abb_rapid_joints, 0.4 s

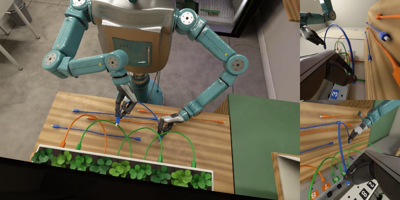R joints 87 9 -69 106 46 -94 -33, 516 18 291, 76 -34 -56, 2 87 -50, 0, tips 15 39 125, 16 57 126, 7 45 63. L joints 66 64 -103 100 -124 -28 145, 511 209 75, 78 -30 -56, -2 87 -49, 0, tips 15 -37 125, 16 -56 126, 6 -45 66. Torso joints 305. Base. Camera 765 156 975, -44 -3 -90, -14 99 3
T_ROB_R: MoveAbsJ [87.4,9.4,-68.7,105.8,46.2,-94.4,-33.3], vmax, fine, tool0;
T_ROB_R: g_MoveTo 0.0;
T_ROB_R: Set_thumb [15.0,39.3,124.9];
T_ROB_R: Set_index [15.8,56.8,126.3];
T_ROB_R: Set_middle [6.8,44.6,63.2];
T_ROB_L: MoveAbsJ [66.0,64.1,-102.6,99.8,-124.3,-28.4,145.4], vmax, fine, tool0;
T_ROB_L: g_MoveTo 0.0;
T_ROB_L: Set_thumb [15.1,-36.9,124.8];
T_ROB_L: Set_index [16.0,-55.6,126.0];
T_ROB_L: Set_middle [6.4,-44.5,66.1];
Set_torso [304.9];
Set_base [0.0,0.0,0.0];

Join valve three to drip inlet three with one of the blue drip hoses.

T_ROB_R: MoveAbsJ [88.8,7.3,-67.8,88.0,47.6,-84.0,-46.0], vmax, fine, tool0;
T_ROB_R: Set_thumb [16.2,54.5,119.3];
T_ROB_R: Set_index [18.0,41.5,120.5];
T_ROB_R: Set_middle [6.7,44.5,63.7];
T_ROB_L: MoveAbsJ [76.0,51.6,-109.0,79.4,-132.8,-33.7,164.9], vmax, fine, tool0;
T_ROB_L: g_MoveTo 0.3;
T_ROB_L: Set_thumb [16.1,-46.9,121.8];
T_ROB_L: Set_index [18.0,-45.6,123.0];
T_ROB_L: Set_middle [6.4,-44.5,65.1];
Set_base [-0.1,0.0,0.0];
